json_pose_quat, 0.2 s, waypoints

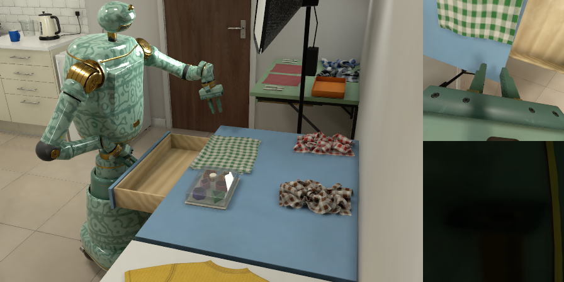R 150 -47 696, 48 42 -78, 85 -1 52, 30. L 474 242 905, 28 0 -96, -96 0 -28, 28. Base. Camera 1051 -1577 1638, -29 86 -43, 95 31 -2
{"right": {"position": [0.150, -0.047, 0.696], "rotation": [0.042, 0.627, 0.703, 0.332], "gripper": 0.030}, "left": {"position": [0.474, 0.242, 0.905], "rotation": [0.098, -0.699, 0.702, -0.099], "gripper": 0.028}, "base": [0.000, 0.000, 0.000]}

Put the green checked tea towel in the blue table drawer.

{"right": {"position": [0.151, -0.048, 0.696], "rotation": [0.040, 0.628, 0.703, 0.331]}}
